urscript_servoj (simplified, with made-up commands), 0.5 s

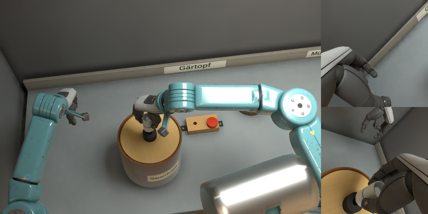R joints 121 -8 -89 74 86 -64 41, 488 191 293, -1 0 -100, 68 73 0, 25, tips 15 27 124, 21 66 125, 4 68 125. L joints 96 71 -65 94 78 -75 18, 571 414 266, 0 0 -100, -100 9 0, 30, tips 16 -16 124, 16 -77 126, 6 -44 74. Torso joints 227. Base. Camera -90 213 1267, 54 -6 -84, -14 -99 -2
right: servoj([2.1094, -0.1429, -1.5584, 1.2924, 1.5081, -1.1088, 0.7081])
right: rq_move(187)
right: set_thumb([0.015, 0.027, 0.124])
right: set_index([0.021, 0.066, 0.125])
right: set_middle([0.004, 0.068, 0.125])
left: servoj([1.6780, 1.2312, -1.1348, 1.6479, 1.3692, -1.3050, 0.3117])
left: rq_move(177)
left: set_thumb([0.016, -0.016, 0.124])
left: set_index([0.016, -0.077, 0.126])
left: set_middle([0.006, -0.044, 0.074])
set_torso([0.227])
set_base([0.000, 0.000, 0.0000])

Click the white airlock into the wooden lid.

right: servoj([2.0880, -0.1376, -1.5751, 1.3152, 1.4816, -1.0913, 0.7295])
right: rq_move(227)
right: set_thumb([0.017, 0.049, 0.117])
right: set_index([0.020, 0.053, 0.121])
right: set_middle([0.004, 0.060, 0.122])
left: set_thumb([0.015, -0.016, 0.124])
left: set_index([0.016, -0.078, 0.126])
set_base([0.000, 0.000, 0.0001])
